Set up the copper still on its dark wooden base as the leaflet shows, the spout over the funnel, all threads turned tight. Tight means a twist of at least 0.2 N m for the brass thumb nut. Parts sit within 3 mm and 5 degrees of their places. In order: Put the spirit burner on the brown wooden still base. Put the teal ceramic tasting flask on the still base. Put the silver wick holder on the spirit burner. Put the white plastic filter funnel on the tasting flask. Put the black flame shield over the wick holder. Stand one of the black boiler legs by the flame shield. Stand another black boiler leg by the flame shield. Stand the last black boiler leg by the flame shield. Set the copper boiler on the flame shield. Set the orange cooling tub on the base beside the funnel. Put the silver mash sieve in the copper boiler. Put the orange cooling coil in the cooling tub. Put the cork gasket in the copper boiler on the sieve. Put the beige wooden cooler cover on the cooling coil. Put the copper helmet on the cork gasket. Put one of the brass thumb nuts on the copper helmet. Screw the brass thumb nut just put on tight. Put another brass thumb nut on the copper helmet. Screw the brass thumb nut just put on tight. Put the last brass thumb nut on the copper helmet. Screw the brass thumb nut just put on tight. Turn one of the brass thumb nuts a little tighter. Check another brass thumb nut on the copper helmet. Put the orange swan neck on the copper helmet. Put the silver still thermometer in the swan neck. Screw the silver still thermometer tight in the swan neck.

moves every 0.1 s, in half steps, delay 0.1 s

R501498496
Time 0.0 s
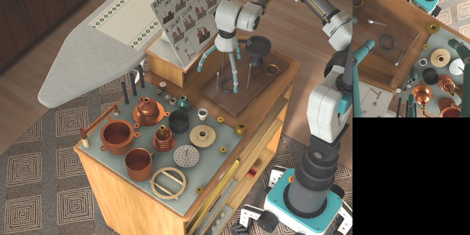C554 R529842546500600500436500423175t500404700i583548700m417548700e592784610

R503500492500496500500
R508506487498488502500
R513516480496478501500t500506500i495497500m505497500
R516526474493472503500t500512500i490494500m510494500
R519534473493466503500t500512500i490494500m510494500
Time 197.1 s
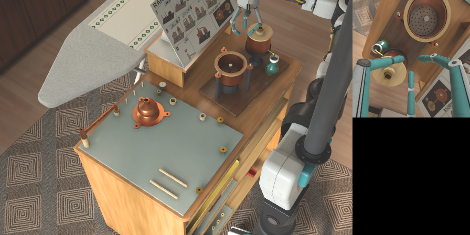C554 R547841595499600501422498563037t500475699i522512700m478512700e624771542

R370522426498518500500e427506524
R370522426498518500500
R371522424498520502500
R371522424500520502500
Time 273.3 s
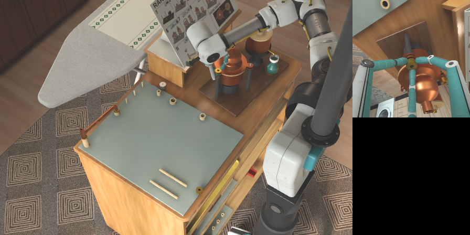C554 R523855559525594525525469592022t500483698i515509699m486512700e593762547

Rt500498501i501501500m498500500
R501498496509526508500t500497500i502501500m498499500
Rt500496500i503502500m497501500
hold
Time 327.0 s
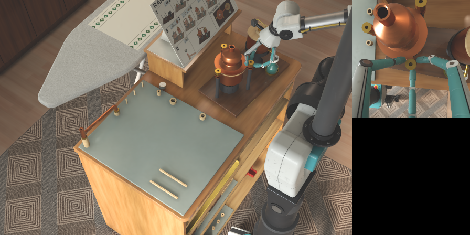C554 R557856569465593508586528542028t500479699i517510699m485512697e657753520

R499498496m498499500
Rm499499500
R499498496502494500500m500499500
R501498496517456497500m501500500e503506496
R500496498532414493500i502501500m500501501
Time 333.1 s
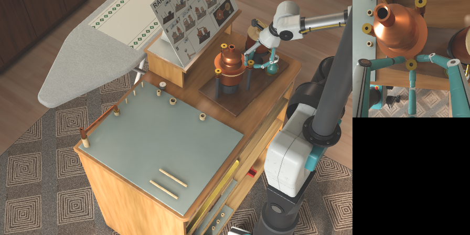C554 R557856569465593509587529541031t500478699i521509699m484513697e657754520

R501498496502492500500m497500501
R501498496513462496500t500498501i500502500m496499502
R500498498528426492500
R500498498538398490500i500501500m498500501e500500500
R500498498540390489500t500501500i499500500m500499500
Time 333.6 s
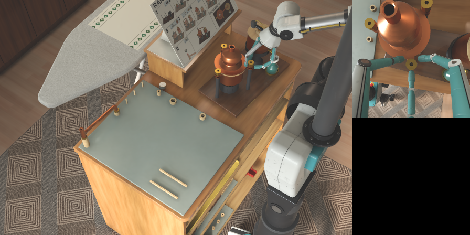C554 R557856569465593508576523561035t500476699i521511699m480512699e657753520

R496496497526416480500t500504499i495497499m505497499
R494496499509450471500t500501500i499500500m501499500
R488494500498478461500
R486496500491492458500
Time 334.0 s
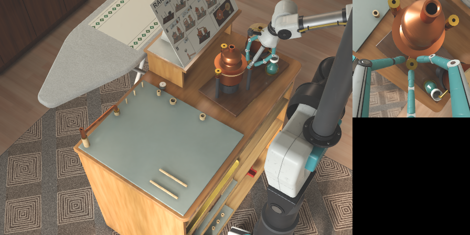C554 R557856569472596507544507590030t500478699i518510699m482510699e652752525

R486494500489498456500
R490494500491500458500t500503500i498499500m502499500
R492494499493502468500t500505500i496498500m504498500
Rt500505500
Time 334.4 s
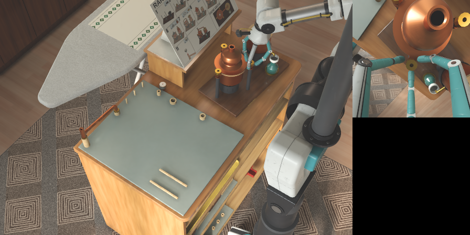C554 R557856569494600501543502590030t500479699i519511699m482511699e639751534

R499496496499504492500t500505500i496498500m504498500
Rt500505500i496498500m504498500
Rt500501500i496498500m500499500
Rt500508497i490494496m510493496
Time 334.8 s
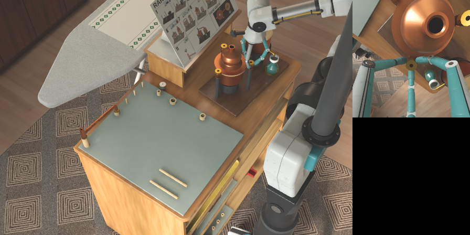C554 R557856569500600500545500589022t500483700i515509700m485509700e637750535

Rt500516494i480488492m521487491
Rt500521491i475485488m527484487
Rt500521492i474485488m528484487
R503496496500510500500
R503496496500520500500t500521492i473485487m529483486
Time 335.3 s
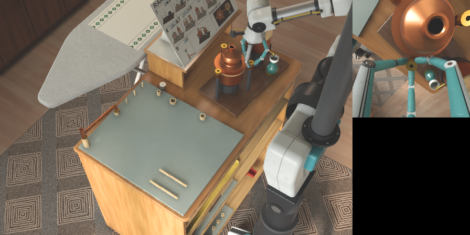C554 R557856569500600500546500589019t500485698i514507699m486509699e637750535

R503496496500528500500m529482486
R502496498500534500500i472486487
R500496498500534500500i471488487m527481487
R500496498500534500500i470489487
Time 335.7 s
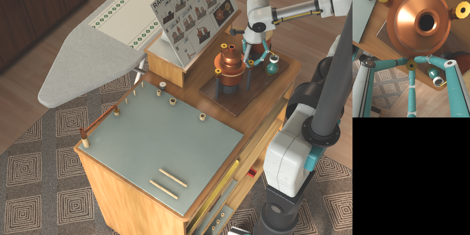C554 R557856569500600500559500580018t500485698i515505699m488510699e637751535

R500496498500532500500
R500496498500528500500i468491487m524478487
R500496498500520500500i467493487m523477487
hold
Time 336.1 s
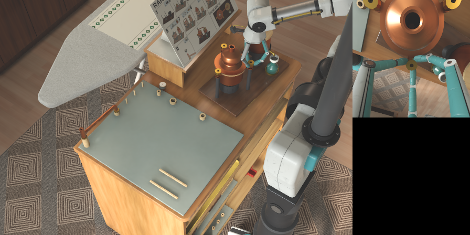C554 R557856569500600500571500571018t500485698i516504699m489511699e637751535

Ri466495487m522475487
hold
Ri465497486m521474487
hold
R500496498500502500500i464498486m521473486
R501496496500510500500
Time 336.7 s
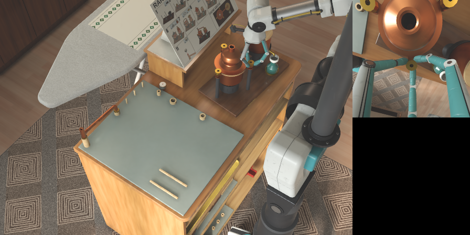C554 R557856569500600500572500569018t500485698i516504699m489511699e637751535

R501496496500516500500i464499486m520471486
R501496496500516500500
Ri463500486m520470486
hold
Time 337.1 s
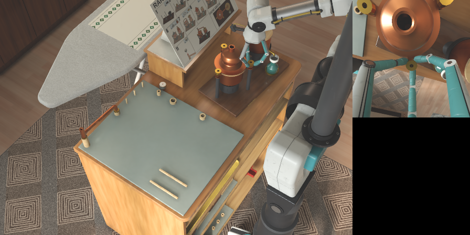C554 R557856569500600500576500565018t500486698i515505699m488511699e637751535

Rt501520492i463501486m520470486
hold
hold
R503496496t500510497i483496495m512487495
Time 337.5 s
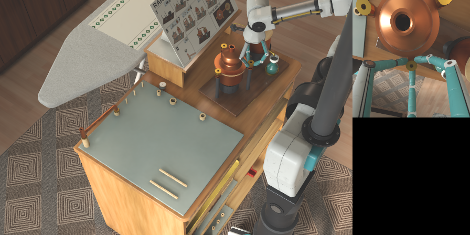C554 R557856569500600500577500564018t500486698i515506699m487510699e637751536

Rt500500501i500499500m501500500
Rt500499500i501500500m499500500
Rt500499500i501502500m498500500
Rt500499499m497500500
Rt500498500i501503500m497501500
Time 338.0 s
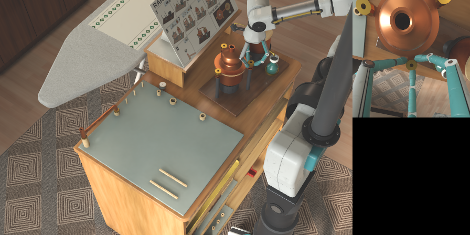C554 R557856569500600500577500564024t500483699i518506699m486512699e637751535

Rt500497500i502503500m497502500
Rt500498500m498501500
Rt500498500i501502500m498500500
Rt500498500i500502500m498499500
R499488496t500498501i500502500m498499500
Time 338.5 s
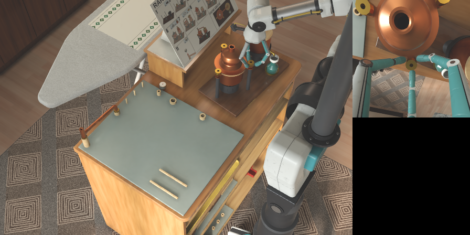C554 R557856569500600500577500564031t500479699i520509699m482512699e637751535

R501472496
R500446498i500501500
R500420502500498500500t500499500
R498406522500492500500
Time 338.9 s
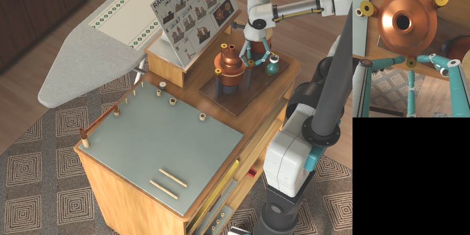C554 R557850569500600500577500564032t500478700i520511699m481512699e639750534

R495406554500484500500
R488416583500476500500
R477430604500468500500
R457452600500462500500
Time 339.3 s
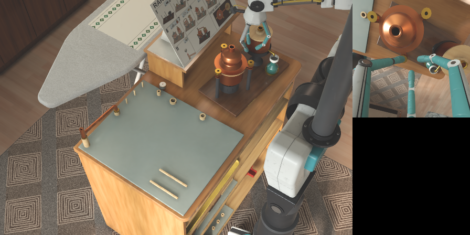C554 R555837580499600500570501572033t500477700i520511699m481512699e636748536

R429482585500460498500
R405512559502460498500
R387536534502462500500
R396556515502468500500
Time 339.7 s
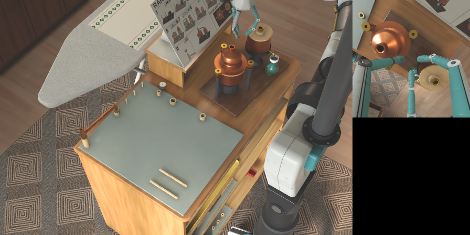C554 R543836592500600499553501585033t500477700i520511699m481512699e620747543

R420572505502476500500
R449574500502484500500e432500517
R474566498e456494511
R490546496e475494504
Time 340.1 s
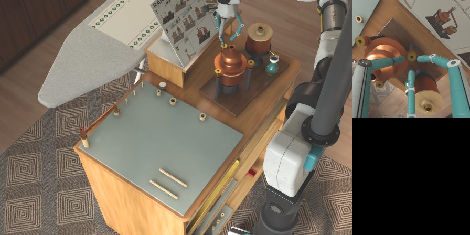C554 R532848592500600499543500590033t500477700i520511699m481512699e607748546

hold
hold
hold
hold
